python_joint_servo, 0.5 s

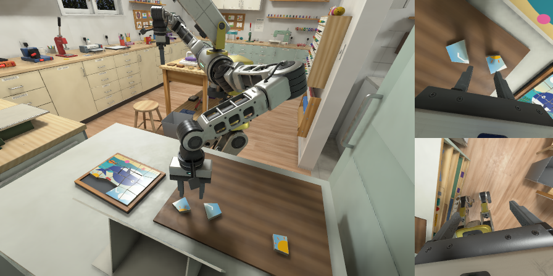R joints 135 49 -98 121 -51 98 -107, 298 -167 297, 0 0 -100, 0 -100 0, 110. L joints 46 111 -68 103 -79 67 65, 253 561 60, 0 0 -100, 95 -30 0, 48. Torso joints 403. Base. Camera 306 934 510, -21 -81 -55, -97 22 4
right.servo_j([2.362, 0.854, -1.702, 2.114, -0.886, 1.705, -1.868])
right.gripper.move(0.110)
left.servo_j([0.808, 1.945, -1.195, 1.796, -1.381, 1.176, 1.135])
left.gripper.move(0.048)
torso.move(0.403)
base.move(0.000, 0.000, 0.000)

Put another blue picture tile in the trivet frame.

right.servo_j([2.361, 0.854, -1.703, 2.117, -0.887, 1.703, -1.867])
left.servo_j([0.800, 2.071, -1.343, 1.758, -1.280, 1.059, 1.295])
